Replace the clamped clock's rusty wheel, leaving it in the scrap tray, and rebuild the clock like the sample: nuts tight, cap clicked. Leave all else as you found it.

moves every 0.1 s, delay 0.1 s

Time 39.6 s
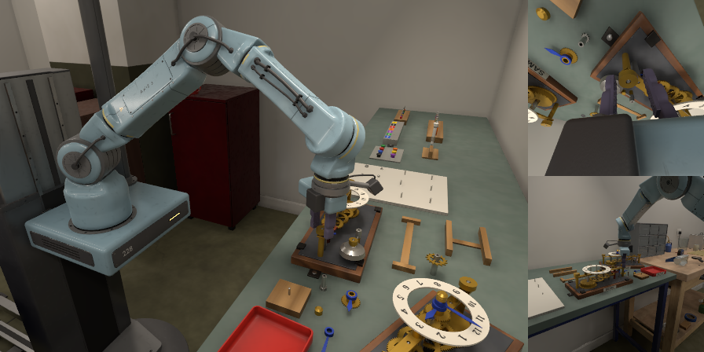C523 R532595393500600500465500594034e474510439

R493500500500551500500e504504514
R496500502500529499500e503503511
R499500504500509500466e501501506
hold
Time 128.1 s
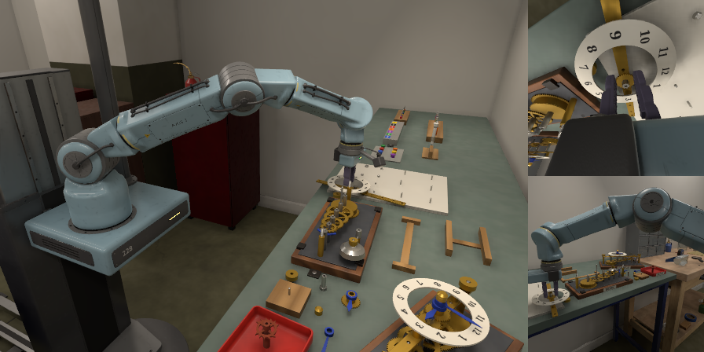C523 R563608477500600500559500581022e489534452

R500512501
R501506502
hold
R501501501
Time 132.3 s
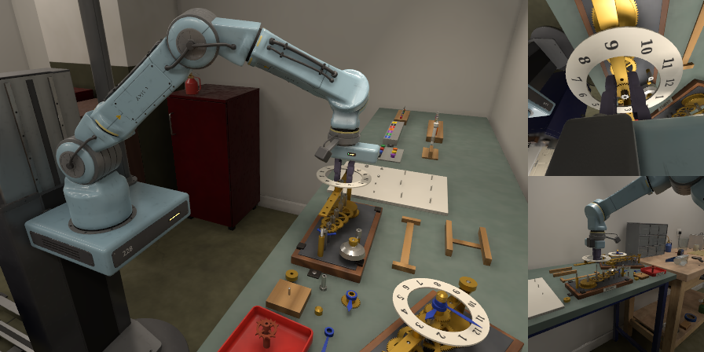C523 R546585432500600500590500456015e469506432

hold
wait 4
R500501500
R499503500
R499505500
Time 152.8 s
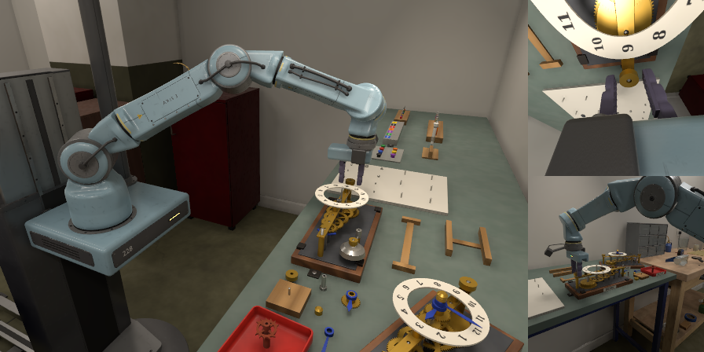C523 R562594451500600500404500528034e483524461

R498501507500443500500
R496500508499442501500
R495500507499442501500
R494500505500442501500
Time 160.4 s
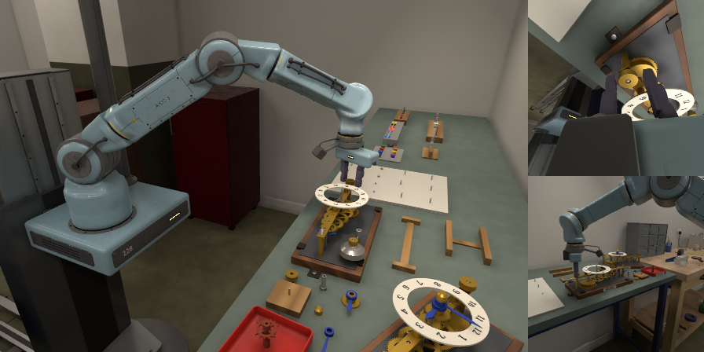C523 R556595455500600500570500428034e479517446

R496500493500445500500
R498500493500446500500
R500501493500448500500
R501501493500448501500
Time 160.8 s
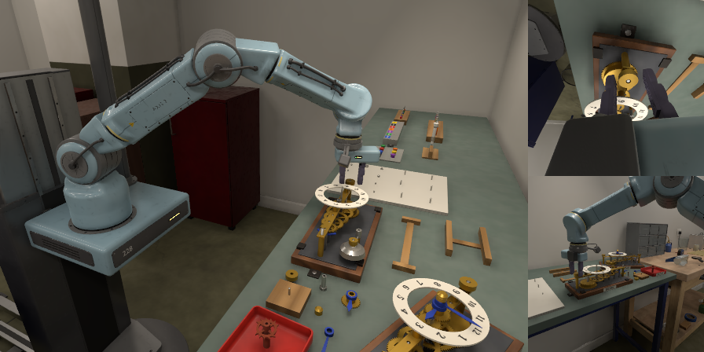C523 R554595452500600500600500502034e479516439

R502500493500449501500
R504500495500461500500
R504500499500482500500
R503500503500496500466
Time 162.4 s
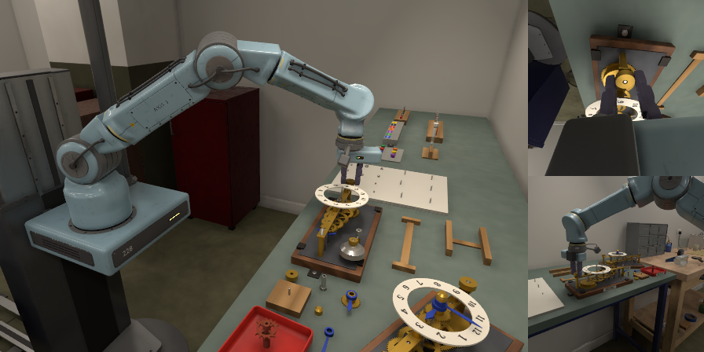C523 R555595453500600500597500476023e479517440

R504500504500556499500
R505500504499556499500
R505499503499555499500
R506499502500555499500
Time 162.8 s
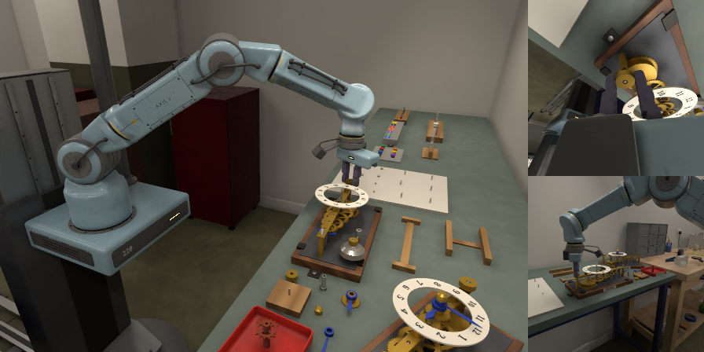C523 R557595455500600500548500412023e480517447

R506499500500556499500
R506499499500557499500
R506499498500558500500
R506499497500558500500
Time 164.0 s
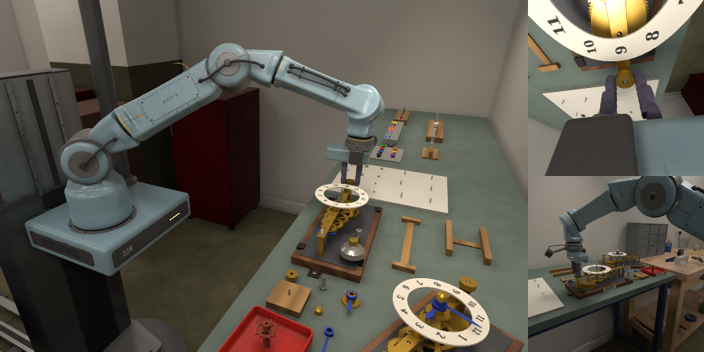C523 R561595451500600500413500550023e483524463

R496498496500558499500
R495498497500556499500
R497498499500538499500
R499498500500516499500
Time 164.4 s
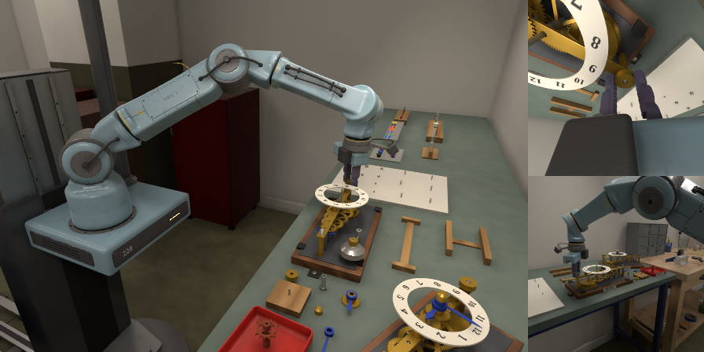C523 R559595450500600500478500597023e482525468

R500498500
hold
R500498500500500500510
R501498498
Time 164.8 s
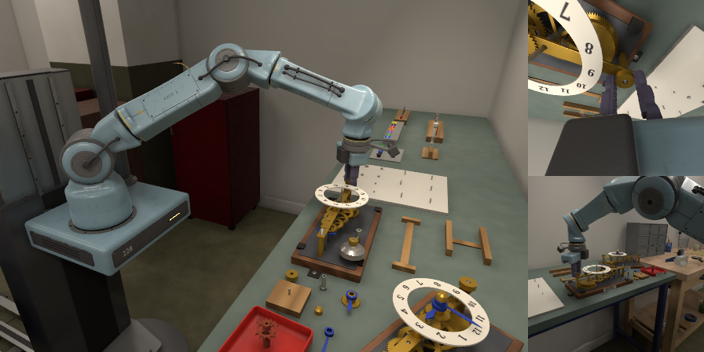C523 R559595449500600500484500599023e482525470

R501498497500498500500
R503501498500480500500
R505501501499458500500
R506501502499445501500
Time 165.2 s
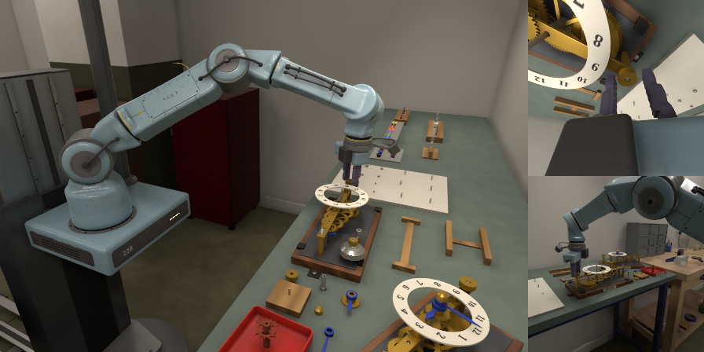C523 R560595449500600500464500593033e482525468

R506501505500442501500
R505501506500442501500
R503500507500442500500
R502500509500442500500
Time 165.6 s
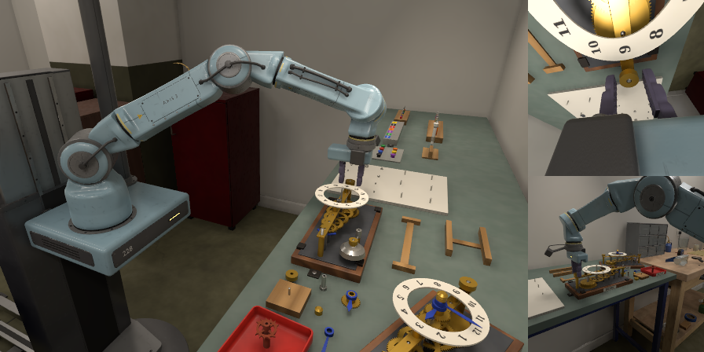C523 R562595451500600500406500533033e483525462

R500500508499442501500
R498500508499443501500
R496500508500442501500
R495500506500442501500
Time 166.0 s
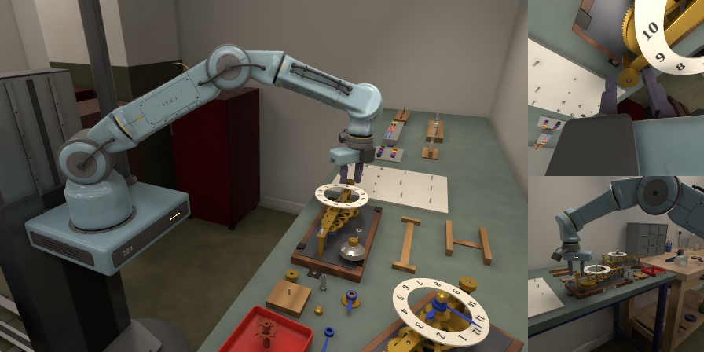C523 R562595455500600500413500450033e483523458

R494500505500442500500
R493500503500443500500
R492500502500442501500
R492501500499442501500
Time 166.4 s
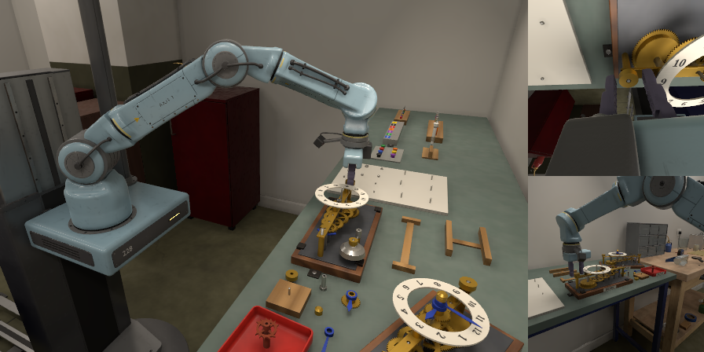C523 R559595456500600500483500402033e481520453

R492500498500442500500
R492499497500444500500
R494500495500445500500
R495501495500445501500
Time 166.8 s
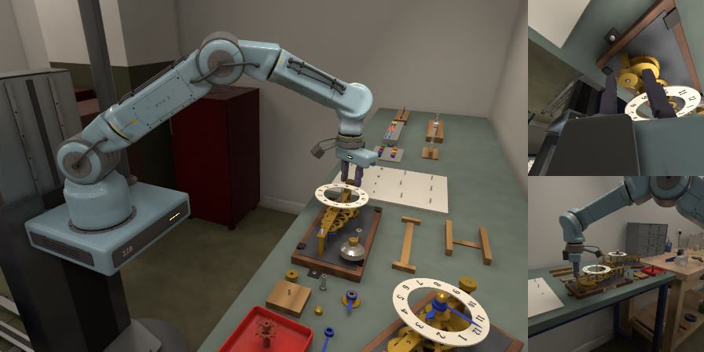C523 R556595455500600500563500422033e480517447

R496500493500445501500
R497500493500445500500
R499500493500447500500
R500500492500448500500
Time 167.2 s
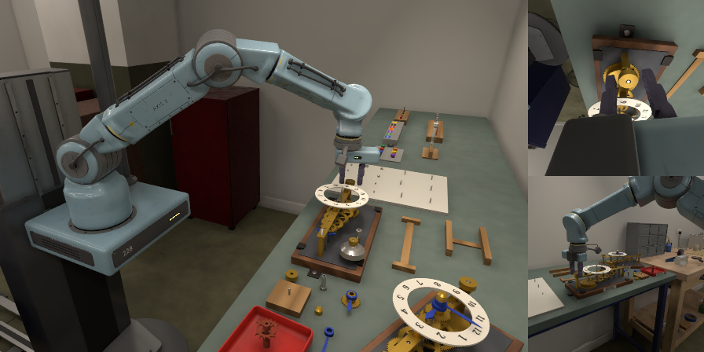C523 R554595453500600500600500494033e479516440

R502501493500448501500
R503501494500455501500
R504500498500473500500
R504499501500491499466
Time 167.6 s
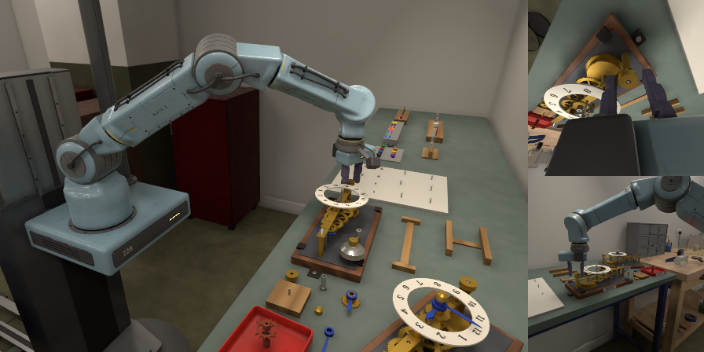C523 R555595450500600500580500559033e479519434

hold
R501501501
hold
hold
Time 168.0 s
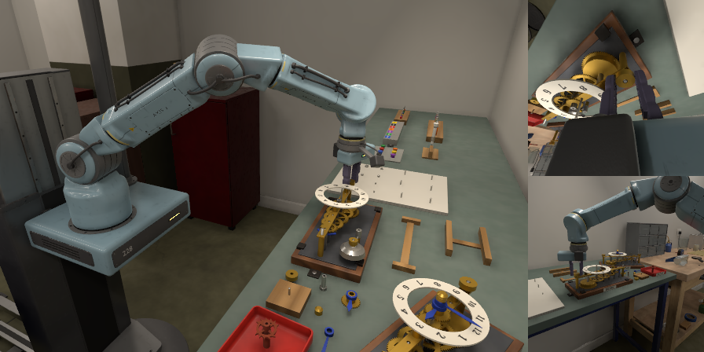C523 R556595450501600500578500562024e480519434

hold
R500501501500505500500
R499501502500524500500
R498501504500542500500
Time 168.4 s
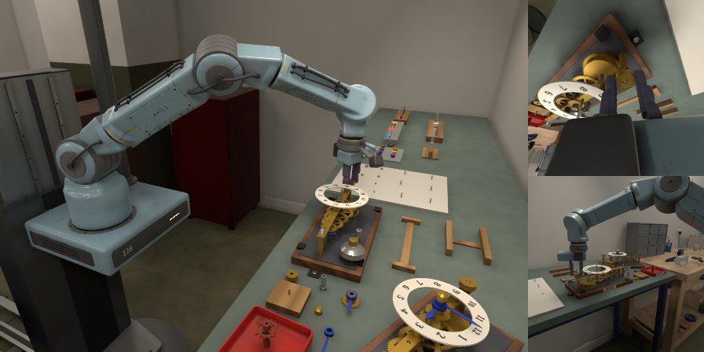C523 R556595451500600500583500556023e480519434

R499501505500551500500
R500501506500552500500
R501501506500553499500
R502501505500555499500
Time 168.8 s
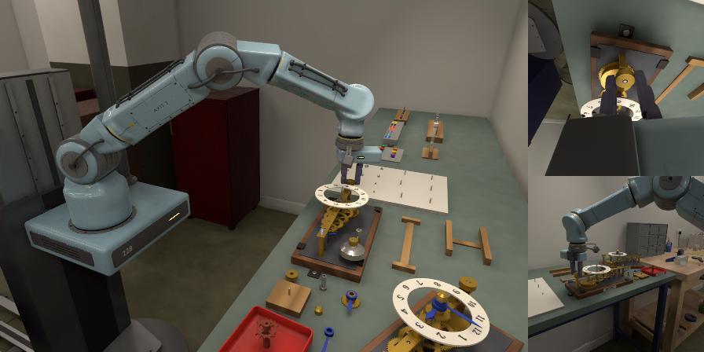C523 R555595453500600500599500484023e479517439

R503500505500554499500
R504500504500553499500
R505500503500553499500
R506500502500553499500
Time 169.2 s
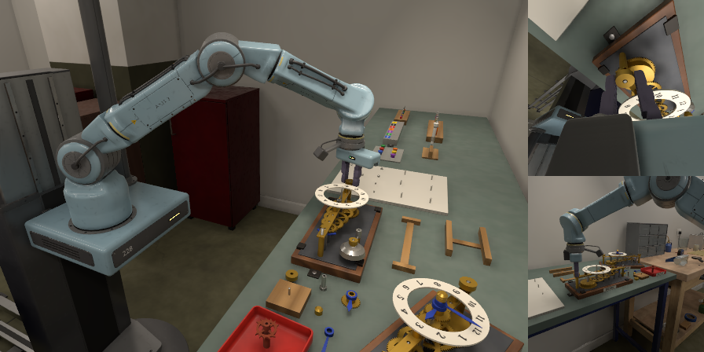C523 R557595455500600500556500417023e480517446

R506500501500553499500
R506500500500554499500
R506500499500553499500
R506500498500554500500
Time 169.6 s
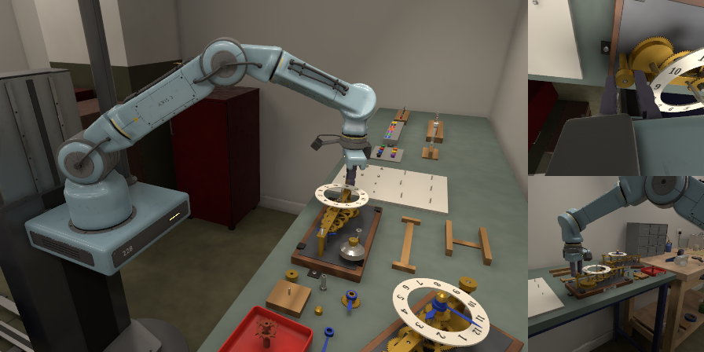C523 R559595455500600500480500402023e481519452

R506500497500554500500
R505500496500554499500
R504499495500554499500
R503499494500553499500
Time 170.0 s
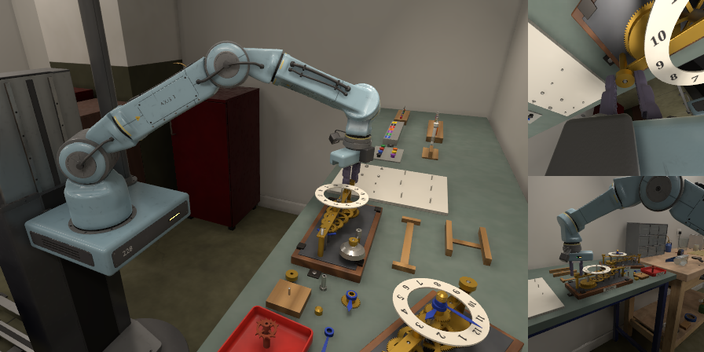C523 R561595454500600500415500447023e482521457

R502499494500554499500
R501499494500555499500
R499499494500553499500
R498499494500553499500
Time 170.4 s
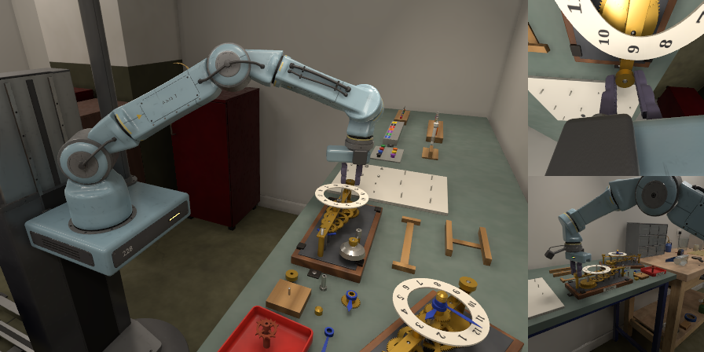C523 R561595452500600500403500524023e483523461

R497499495500555499500
R497499496500550499500
R498499498500532500500
R499499499500512500500
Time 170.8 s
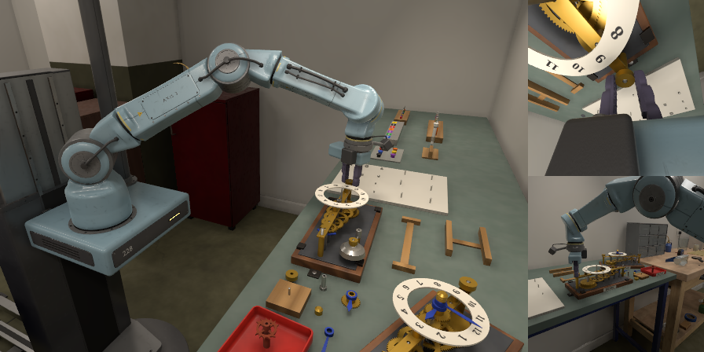C523 R560595450500600500445500583023e483524466

hold
hold
R500499499500501500511
hold
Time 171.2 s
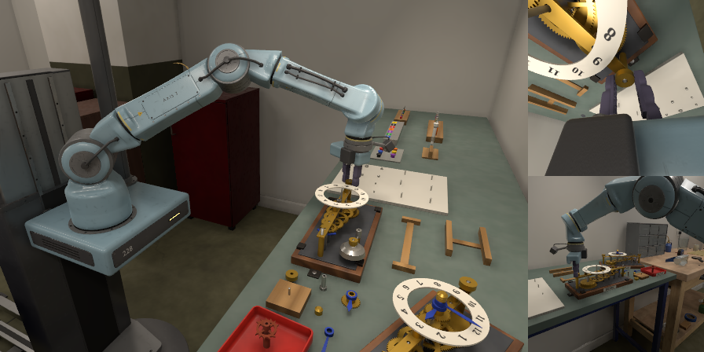C523 R560595450500600500448500586023e483524467

hold
hold
R500498500
R500493499
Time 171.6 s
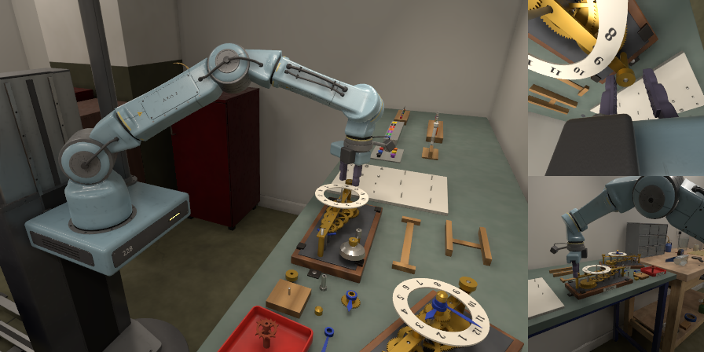C523 R560595450500600500449500586034e483524466

R500487497500497500500
R498483495500493500500
R493484490500484500500
R487488484500473500500
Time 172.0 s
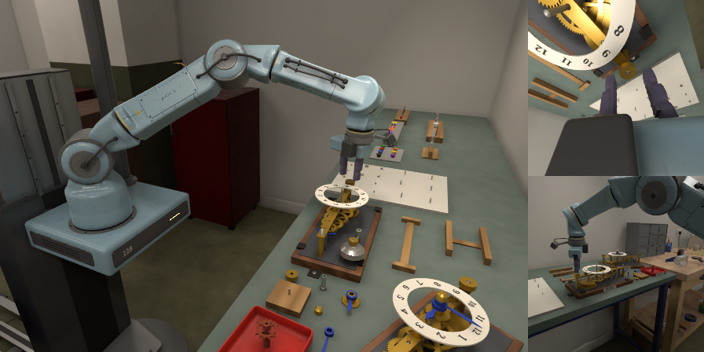C523 R559589448500600500442500582034e482522465

R483492479500465500500
R481493475500459501500
R481494475500457501497
R481496474500456501500
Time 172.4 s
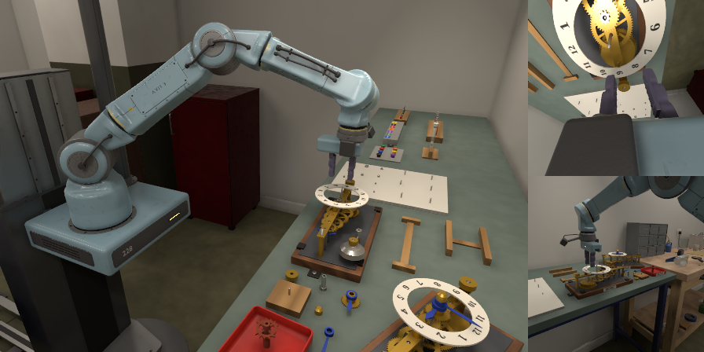C523 R552586439500600500408500540034e476513458

R480498475500456500500
R481500475499457500500
R481502475499457501500
R481505475500457501500
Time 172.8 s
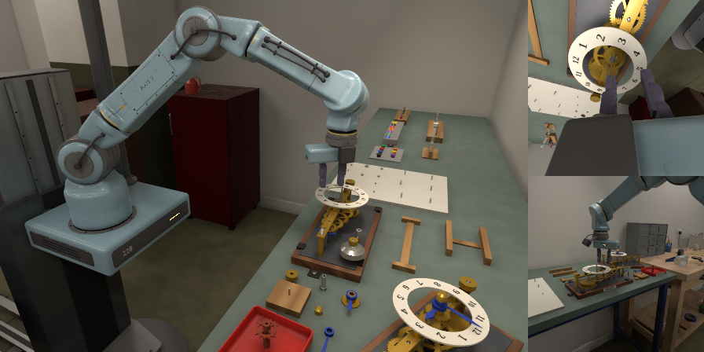C523 R544585428501600500403500476031e470505448

R480506474500457501500
R480506474500456500500
R481506475500457500500
R480506475500456501500
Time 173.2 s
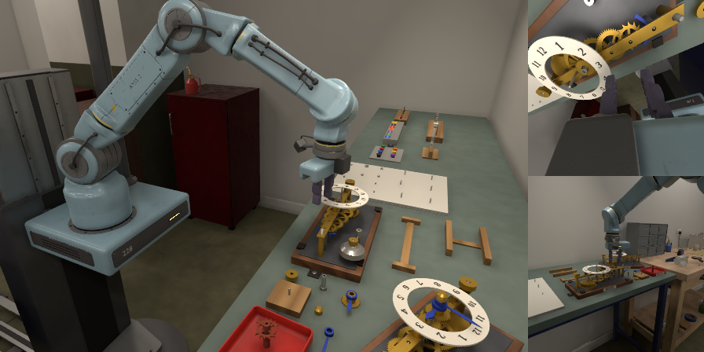C523 R535587417500600500437501422031e465501437

R480506474500456501500
R481507475500456500500
R481510475499457500500
R480515474499456500500
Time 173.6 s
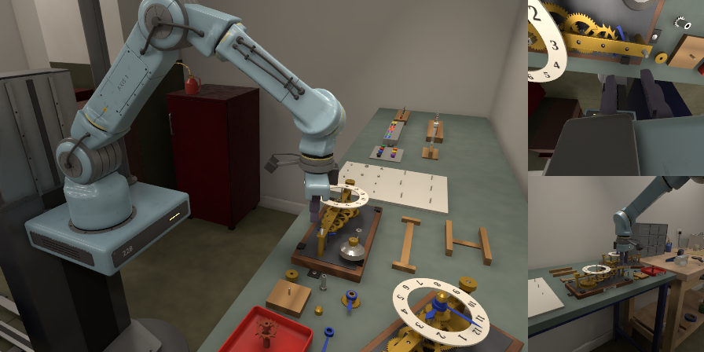C523 R527590406500600500498500400031e460498426

R480521475500457500500
R480526474500457501500
R481529475500457501500
R481528476500458500500
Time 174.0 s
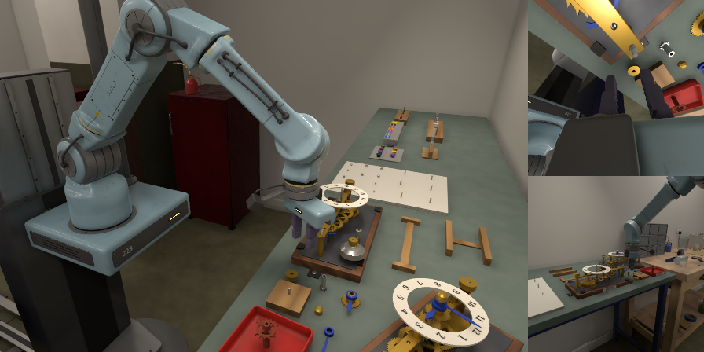C523 R518600395500600500559500420031e456499415

R484523480500466500500
R489516486500476500500
R495509493500486500500
hold
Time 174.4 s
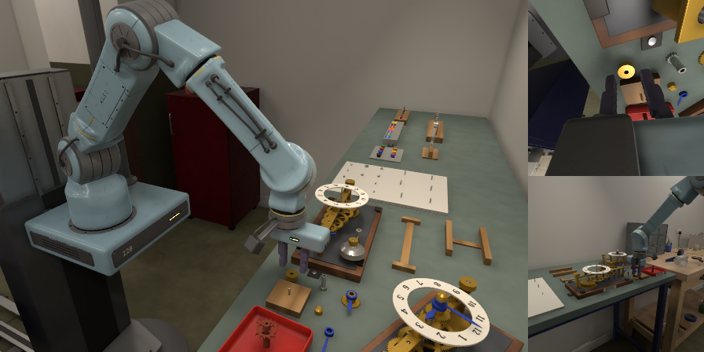C523 R513609387500600500588500453031e454503404

hold
R500500500
hold
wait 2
R500506500
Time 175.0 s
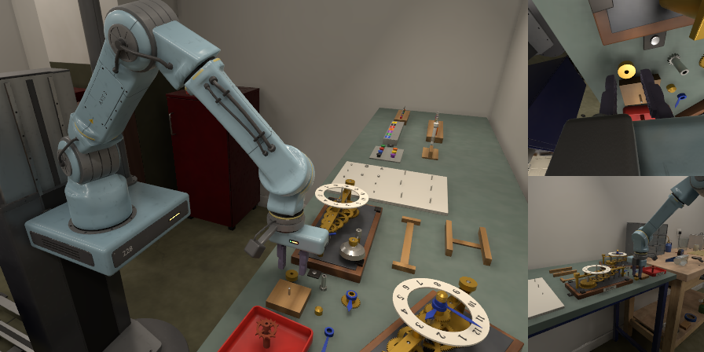C523 R512609387500600500590500455031e453504403

R500512500
R501512499
R502508498
R502503499
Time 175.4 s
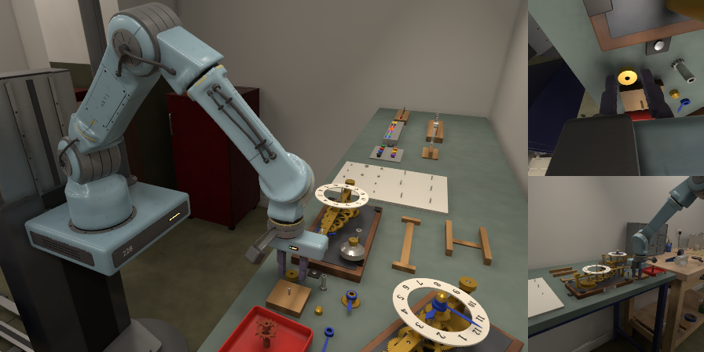C523 R512613387500600500589500455031e455506402

hold
hold
R500500500500500500469
hold
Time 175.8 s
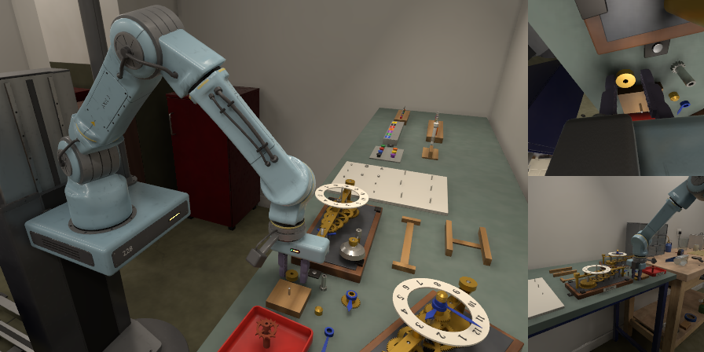C523 R513614387500600500589500455031e455506402

hold
hold
hold
hold
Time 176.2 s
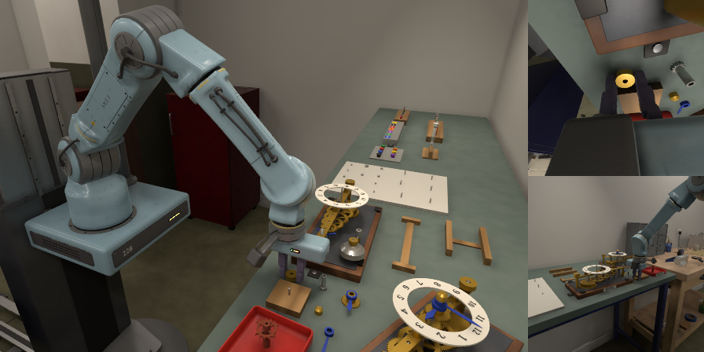C523 R513614387500600500589500455023e455506402

hold
hold
R500493500
R500484500
R500476500
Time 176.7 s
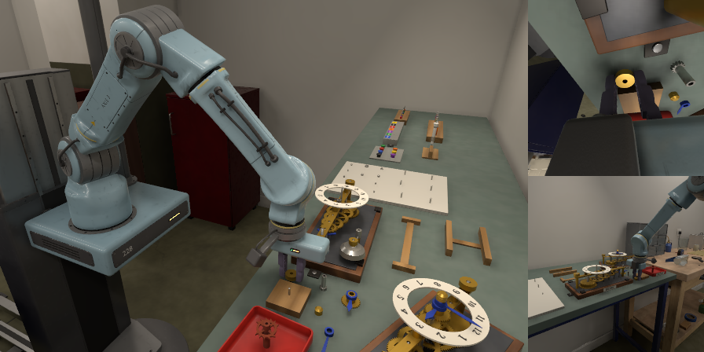C523 R513613387500600500589500455023e455506402

R501472501500499500500
R506470503500492500500
R512470506500484500500
R520472511500473501500
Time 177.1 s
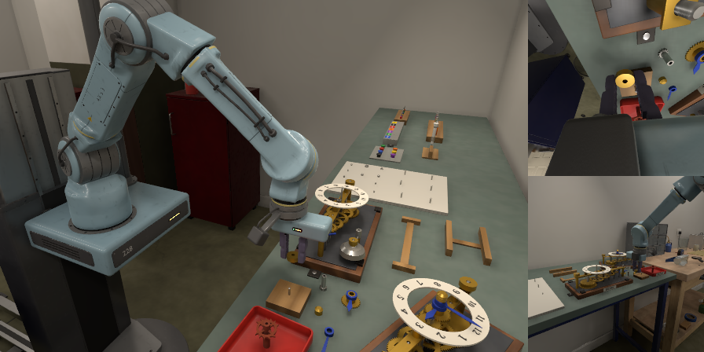C523 R514601387500600500592500460023e451501404

R527474515500464501500
R528481517500462500500
R523489514500468500500
R515498509500478500500
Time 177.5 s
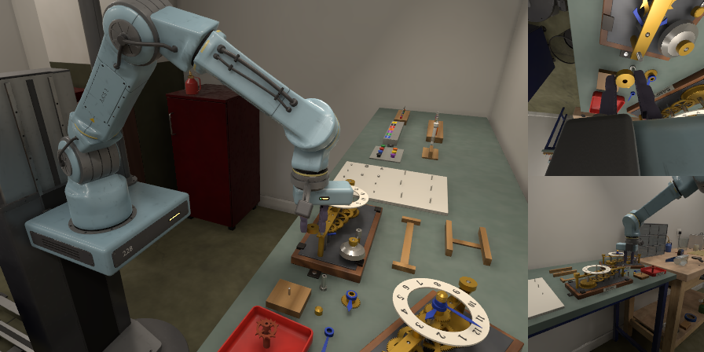C523 R524590393500600500600500506023e453502405

R508505505500489500500
R503505501
hold
R500501500500500500500
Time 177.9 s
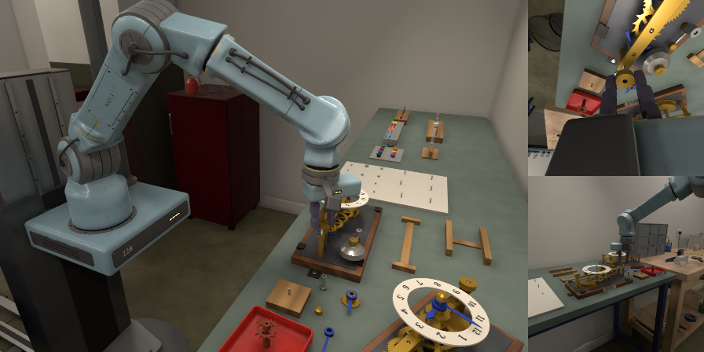C523 R528591395500600500596500527023e455504405

hold
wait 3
R500501500
R500503499
R500505499
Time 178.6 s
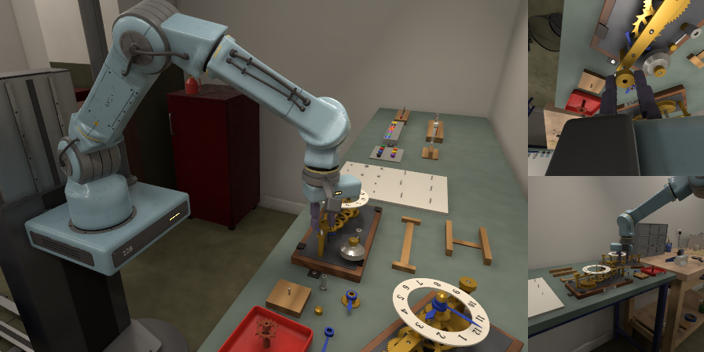C523 R528591395500600500596500527023e455504405

R500506499
R500506500
R500505500
R499504500
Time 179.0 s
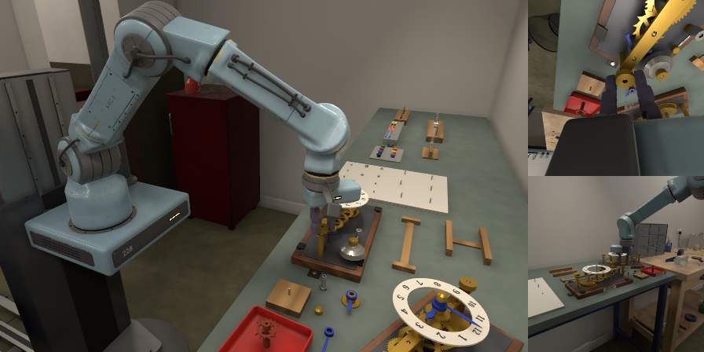C523 R528594395500600500596500527023e456505404

hold
hold
R500502502500523500500
R500502504500546500500
R501501505500554500500
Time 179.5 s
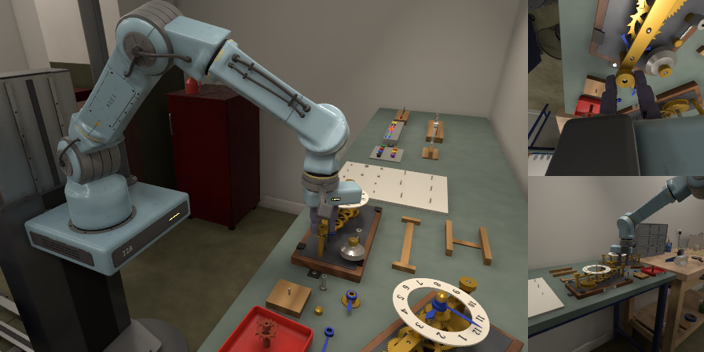C523 R528594396500600500600500505023e457505405

R502501505500556499500
R503501505500557499500
R504501504500556499500
R505501503500557499500
